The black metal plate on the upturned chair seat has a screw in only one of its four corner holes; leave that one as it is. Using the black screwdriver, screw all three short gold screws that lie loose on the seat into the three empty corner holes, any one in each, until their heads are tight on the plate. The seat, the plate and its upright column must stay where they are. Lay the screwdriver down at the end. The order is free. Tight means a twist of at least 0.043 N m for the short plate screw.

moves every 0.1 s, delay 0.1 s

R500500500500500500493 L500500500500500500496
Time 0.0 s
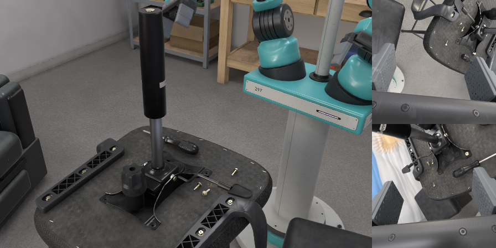C532 R493576500476569432449551569094 L595582440453580463412458522094

R500505500501500499500 L494503500501501499500
R500512499503500499473 L485509499501503497491
R500525497506500498500 L473516498502505494500
R500538497510500496469 L463521498503507492491
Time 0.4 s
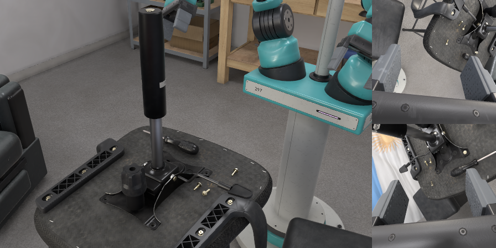C532 R493580500477571434449549571073 L591584440455582466411461524081

R499547497512499495500 L456525498504508490500
R500550497513499494467 L455526498504508490491
R499551497513500494500 L454526498504508490500
R501549496513500495484 L456525498504508490491
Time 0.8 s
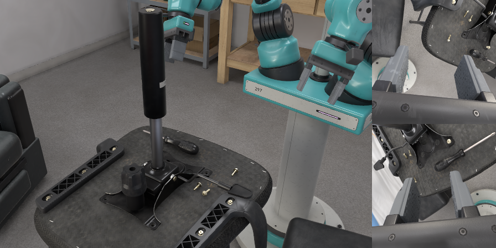C532 R493601499483583447452540578037 L572595439464590476410472532063

R500549497513500495500 L456525498504508490500
R500549497513499495500 L456525497504508491491
R499542498511499496500 L456525498504508491500
R500532498509500497500 L456525498504508490500
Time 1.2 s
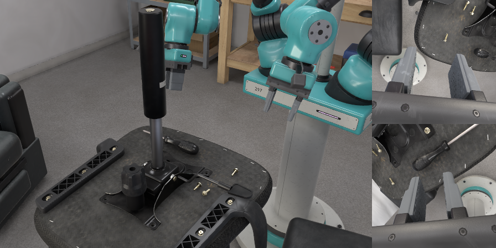C532 R493622497490593464454528584026 L552606437475596486411483542045

R500519499505500498500 L456525497504508490500
R500508499502500499500 L456525497504508491500
L456524497504508491500
R500500500 L456525497504508490500
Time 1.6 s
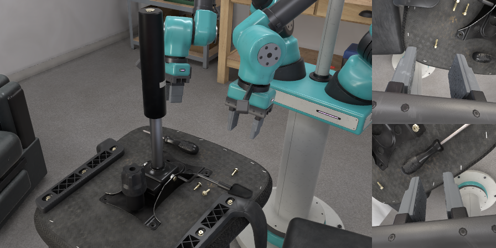C532 R493629497493595470455524586026 L533617436488599494415493552045

L462522498503507492500
L472516499502505494500
L483509499502503496500
L493504499
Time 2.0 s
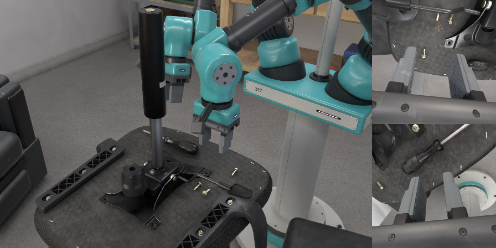C532 R493629497493595470455524586026 L518626435500600500420500560045

hold
hold
L501501501500500500494
L505507505
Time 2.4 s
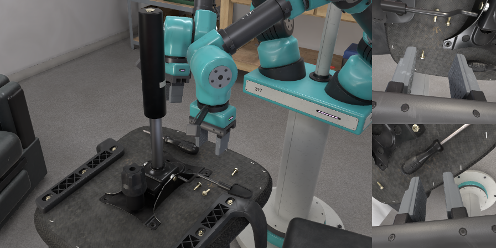C532 R493629497493595470455524586026 L517626435500600500420500560045

L509516509500500500488
L510528509
L508537507500500500496
L497539496
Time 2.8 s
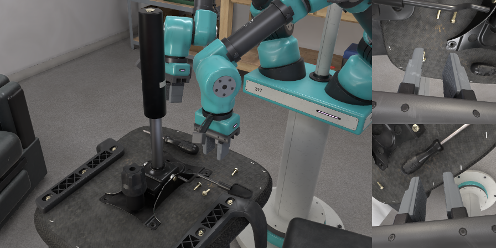C532 R493629497493595470455524586026 L521635439501600500420500560026

L486536486
L487531489
L495524496499500501500
L499514499
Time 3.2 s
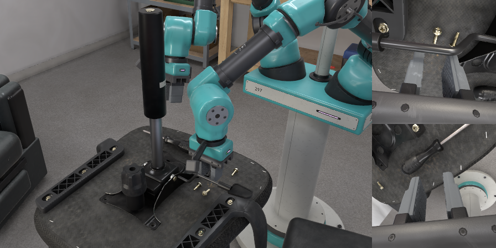C532 R493629497493595470455524586026 L517650435501600500420500560026

L500505500
hold
hold
L502509503500500500491
L503518505501500500487
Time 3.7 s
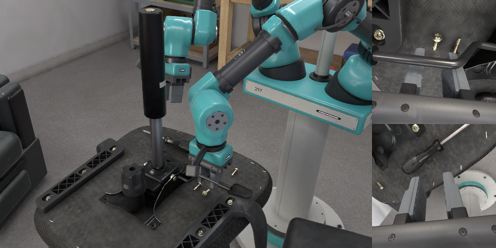C532 R493629497493595470455524586026 L517652435500600500420500560026

L503518504
L501512501
L500508500
L500506500
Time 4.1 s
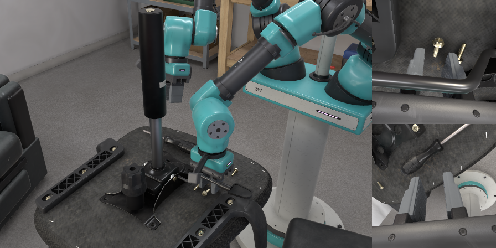C532 R493629497493595470455524586026 L518659436500600500420500560026

L500503500
hold
hold
L500500500
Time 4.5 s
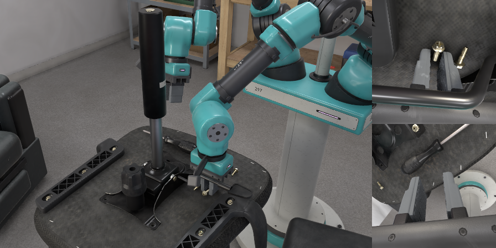C532 R493629497493595470455524586026 L518660436500600501420500560013

hold
hold
L500500500500500500486
hold
hold
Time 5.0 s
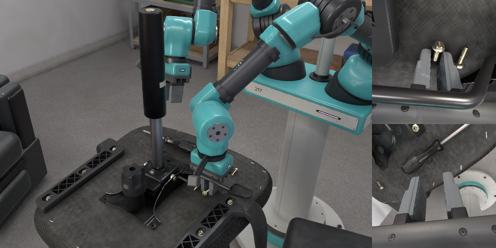C532 R493629497493595470455524586026 L518660436500600501420500560008

hold
hold
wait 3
L500489500
L500478501500497500500
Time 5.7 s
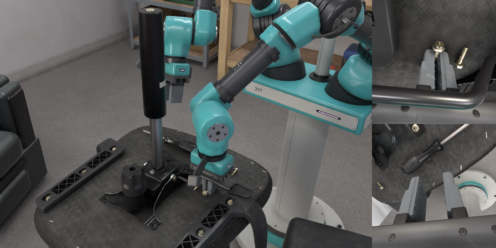C532 R493629497493595470455524586026 L518660436500600501420500560004

L499476502503484502500
L497482503507470504500
L497487503510462505500
R500500500500502500500 L497489505512459504500
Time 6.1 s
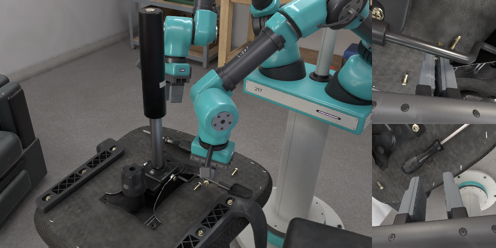C532 R493629497493595470455524586026 L517651437495600506406493533004

R500499498500509497500 L496489505513457503500
R501498495499518493500 L495490505514458502500
R501498491499530488500 L495492506516459501500
R501497489499538484500 L495492508517459500500
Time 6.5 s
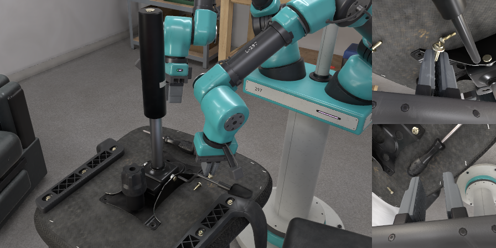C532 R493628495494595471475527593026 L515646439482596519406489468004

R501497488499541482500 L494492508518460498500
R501496489499542482500 L493493509519461497500
R502497488499542482500 L492495509521461496500
R502497488500541481500 L492495509522462496500
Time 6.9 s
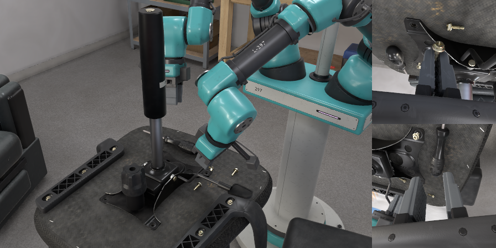C532 R494627490501596471541526587026 L512643443469590531442507419004

R502497488500541480500 L492496509523462495500
R502496488501541479500 L492495509524463494500
R502497488502540479500 L491495508525465493500
R501497488502539478500 L491496508526465492500
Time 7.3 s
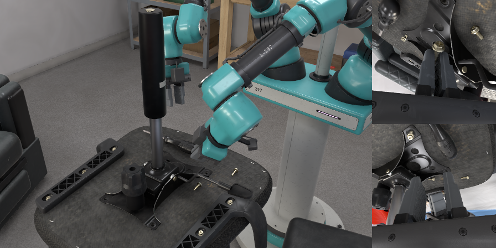C532 R495625485511594468589505546026 L509641447455580539494541409004

R501496488502539477500 L491496508527465491500
R502496488503538476500 L491496507528466491500
R503497488503537475500 L490496507530468491500
R502496488504537474500 L490497507531469490500
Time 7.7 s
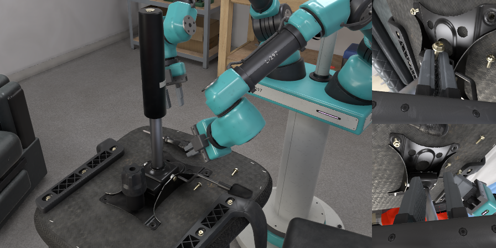C532 R495624480523589461595471489026 L505639450443569544542571443004

R502496488505535474500 L490496507531470489500
R502497488506534473500 L490496507532471489500
R501497487506533471500 L490496507533471489500
R501497487506532471500 L491497506533473489500
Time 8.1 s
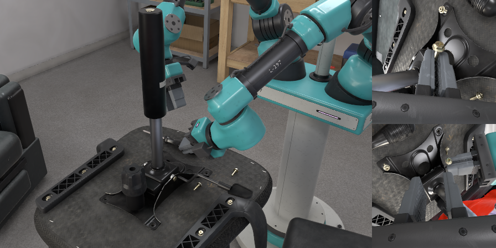C532 R496622474535581453558442443026 L500638453432557547566575505004

R502498487507531470500 L491497505535474489500
R502499488508529469500 L491497505534475489500
R501499488509528467500 L492498505529480491500
R502499488509527467500 L495498504521487494500
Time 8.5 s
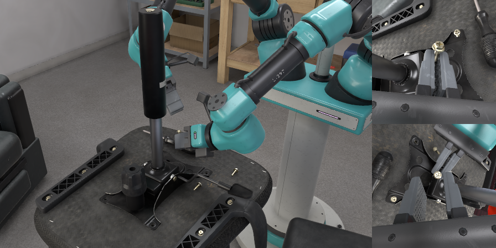C532 R497621469546568443496437422026 L496636456423545544563546563004

R502501488509525466500 L498499502511494497500
R501503488509523468500 L499500501503498499500
R500511487506514479500
R501515487502505492500 L500500500
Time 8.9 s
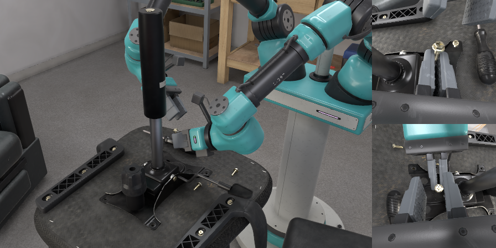C532 R498622463553553434444463426026 L495636457420542544558534574004

R501513492
hold
hold
R500500500500500500500
R500501500500500500493
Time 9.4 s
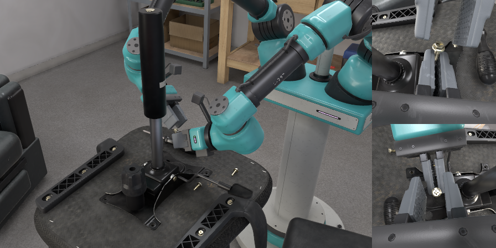C532 R498626460553552433442466426026 L495636456420542544558534574004

R500503499
R499505497
R499505497
R500504498
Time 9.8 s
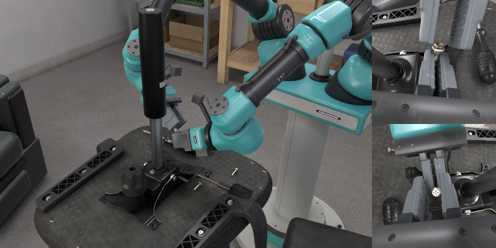C532 R498627460553552433442466426019 L495636456420542544558534574004

hold
hold
hold
R500500500500500500493
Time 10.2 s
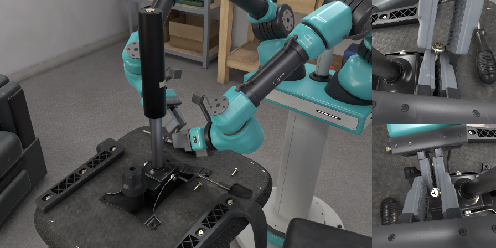C532 R498628459553552433442466426019 L495636456420542544558534574004

hold
hold
R499500500500500500495
hold
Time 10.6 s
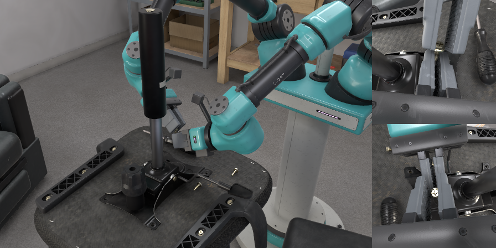C532 R498628459553552433442466426012 L495636456420542544558534574004

R500500500500500500496
R500500500
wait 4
L500500500500500500514
R499498501 L501500499
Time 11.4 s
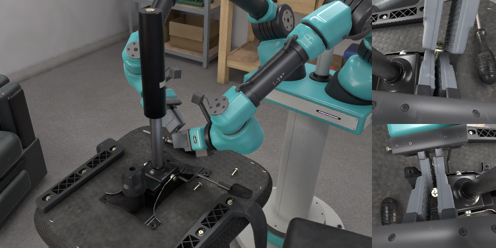C532 R498628459553552433442466426012 L495636456420542544558534574005

R497490504501502499500 L507502494498501500500
R492482507503506499500 L512503490494504501500
R474488500506513498500 L511503491482512502500
R456499489509519496500 L508504495470520502500
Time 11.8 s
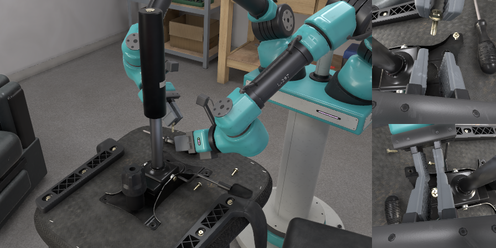C532 R495623461549554432436469429012 L499637454422544544561540568018

R452511476510522495500 L506504497466524502500
R456517467510524495500 L506503497465525502503
R460521462510524496500 L506503496466527502500
R461522459510524496500 L506503496467529502500
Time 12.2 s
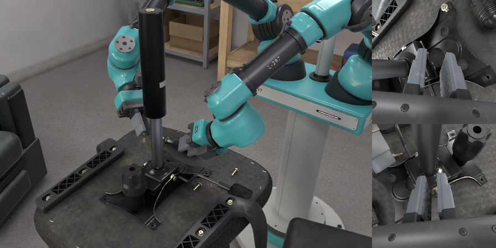C532 R475628450531561427415484450012 L501638452436565542575564516021

R462523458510524496500 L506504496468530501500
R464523461510523496500 L506503497469529500500
R468527466509522496500 L506502497472528500500
R472530470509521496500 L506501497475528500500
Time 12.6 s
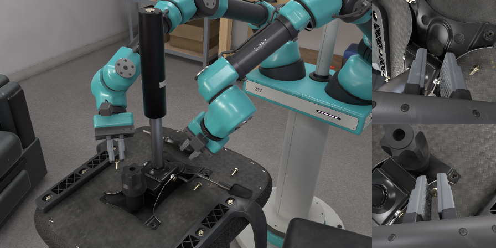C532 R459638433511571431402496480012 L504640450452582531567557453021

R480531479506516498500 L506502496475530499500
R490530489503509499500 L506502496474532498503
R496522496501504500500 L506502497475534497500
L506502497475536497500
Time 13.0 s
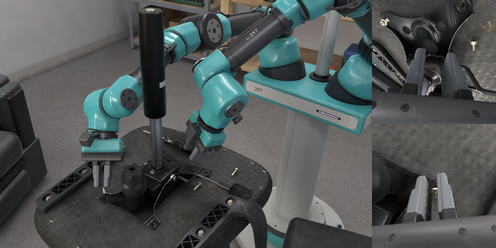C532 R452651426501576435400500499012 L507641449465592517535530411024

L506501497476537496500
L506501496477537495500
L506501496478539495500
L506501497478540494500
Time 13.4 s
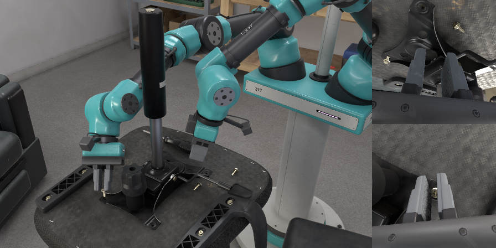C532 R452652425500576435400500499012 L509641447477597499481494402024

L506501496480539494500
L505501496481540493500
L505502496481541492500
L504503496482541492500
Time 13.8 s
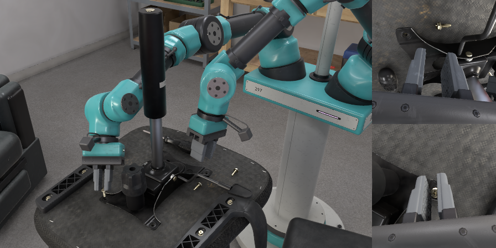C532 R452652425500576435400500499012 L512642446481597482428474436024

L504503496482541492500
L503503496483541492500
L502503496483542491500
L501504496483542491500
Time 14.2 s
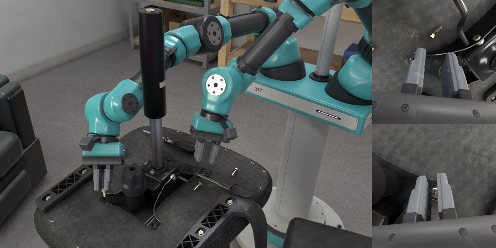C532 R452652425500576435400500499012 L513643444478593469403477498024

L500504496483542491500
L499505496484542491500
L497510495488532493500
L494517492494515497500
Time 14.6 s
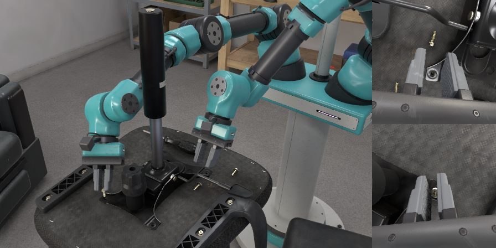C532 R452652425500576435400500499012 L513645442470588463419497559024

L494516494
L498507497
L500501499500500500500
hold
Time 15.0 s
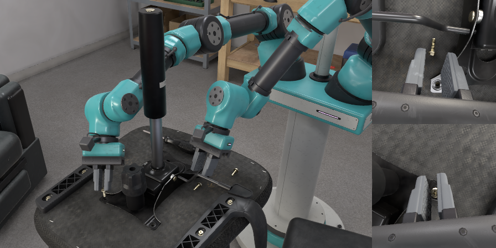C532 R452652425500576435400500499012 L512650440468587462424500564024

R500501500
hold
hold
R500503500
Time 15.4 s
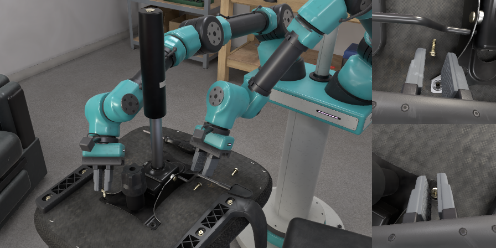C532 R452652425500576435400500499012 L512650440468587462424500565024

R501505499
R501504499
hold
hold
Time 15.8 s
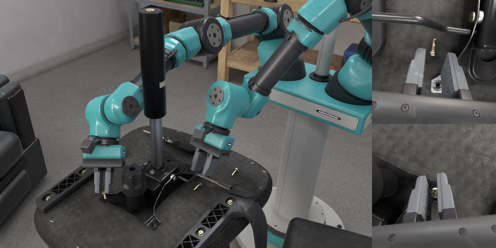C532 R453653425500576435400500499012 L512650440468587462424500564024

hold
R500501500
R500503501
R500504501
R499504500
R500506500
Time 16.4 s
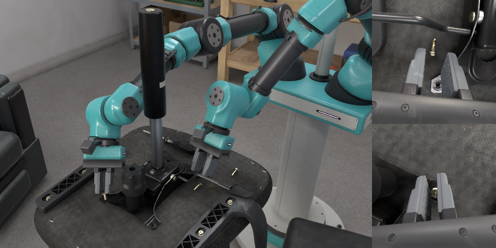C532 R453654425500576435400500499012 L512650440468587462424500564024

R500500500
hold
hold
hold
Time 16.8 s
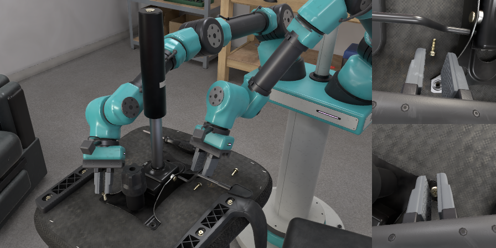C532 R452654425500576435400500499012 L512650440468587462424500565024

R500500500500500500496
hold
R500499500
R500498500
R500497500
R500498500
